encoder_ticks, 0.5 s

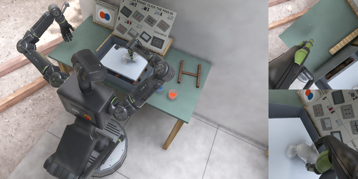R joints 139 27 -121 107 100 -50 47, 475 -48 947, 4 -8 -100, 87 49 -1, 46, tips 15 15 124, 24 76 125, 6 77 125, -10 43 56, -22 41 51. L joints 127 77 -91 99 115 -107 119, 389 343 1012, 9 -78 -61, -14 -62 77, 28, tips 56 -103 74, 27 -143 97, 4 -149 107, -17 -145 98, -40 -123 85. Torso joints 235. Base. Camera -415 -460 2002, 51 21 -84, 46 -89 6
3627,2351,670,3269,3183,1476,2579,46,15,15,124,24,76,125,6,77,125,-10,43,56,-22,41,51,3492,2920,1012,3177,3354,826,3399,28,56,-103,74,27,-143,97,4,-149,107,-17,-145,98,-40,-123,85,235,0,0,2048

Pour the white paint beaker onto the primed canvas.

3641,2320,656,3273,3158,1472,2580,31,16,33,121,22,67,124,6,68,123,-10,43,56,-22,41,51,3491,2921,1012,3178,3354,828,3399,28,56,-104,74,26,-143,97,4,-153,102,-18,-144,98,-39,-123,85,235,0,0,2048
